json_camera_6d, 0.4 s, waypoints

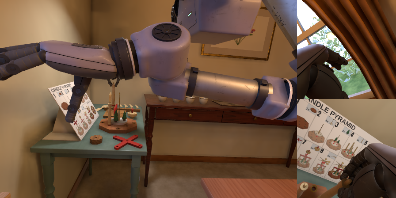R -215 -90 1011, -8 98 20, -99 -11 13, 11, tips 15 35 124, 22 62 125, 5 60 125, -12 43 56, -28 40 51. L -179 -2 266, -67 73 14, 71 57 42, 96, tips 15 12 123, 26 -105 124, 5 -106 125, -16 -106 122, -40 -102 103. Base. Camera 406, 7 -98 -20
{"right": {"position": [-0.215, -0.090, 1.011], "rotation": [-0.149, 0.188, -0.971, -0.985, -0.109, 0.130], "gripper": 0.011, "thumb": [0.015, 0.035, 0.124], "index": [0.022, 0.062, 0.125], "middle": [0.005, 0.060, 0.125], "ring": [-0.012, 0.043, 0.056], "little": [-0.028, 0.040, 0.051]}, "left": {"position": [-0.179, -0.002, 0.266], "rotation": [-0.228, -0.374, 0.899, 0.710, 0.568, 0.416], "gripper": 0.096, "thumb": [0.015, 0.012, 0.123], "index": [0.026, -0.105, 0.124], "middle": [0.005, -0.106, 0.125], "ring": [-0.016, -0.106, 0.122], "little": [-0.040, -0.102, 0.103]}, "base": [0.000, 0.000, 0.000]}

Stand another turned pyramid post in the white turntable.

{"right": {"position": [-0.137, -0.043, 0.982], "rotation": [-0.182, 0.182, -0.966, -0.980, -0.115, 0.163], "gripper": 0.000, "thumb": [0.017, 0.048, 0.120], "index": [0.021, 0.055, 0.123], "middle": [0.005, 0.054, 0.123], "ring": [-0.012, 0.042, 0.056], "little": [-0.028, 0.040, 0.051]}, "left": {"position": [-0.179, -0.002, 0.266], "rotation": [-0.228, -0.374, 0.899, 0.710, 0.568, 0.416], "gripper": 0.096, "thumb": [0.015, 0.012, 0.123], "index": [0.026, -0.105, 0.124], "middle": [0.005, -0.106, 0.125], "ring": [-0.016, -0.106, 0.122], "little": [-0.040, -0.102, 0.103]}, "base": [0.000, 0.000, 0.000]}
